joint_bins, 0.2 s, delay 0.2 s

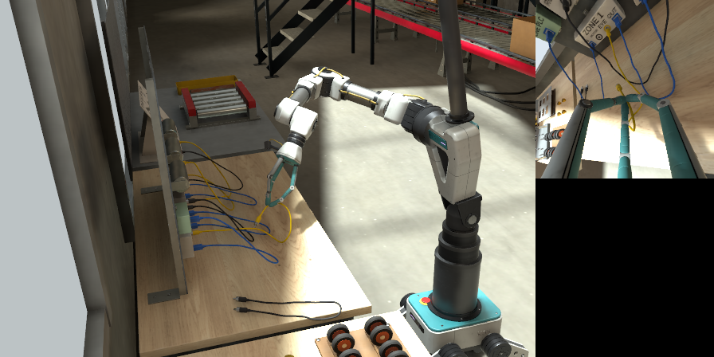R joints 122 46 -104 106 -95 49 29, 677 -35 130, 56 39 -73, -59 -43 -68, 0, tips 0 -3 201, 7 4 201, -6 4 202. Torso joints 210. Base. Camera 1006 1560 986, -18 -88 -43, -97 23 -7

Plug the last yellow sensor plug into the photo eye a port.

114 125 136 118 152 127 81 9 128 128 128 128 128 128 128 128 128 128 128 128 128
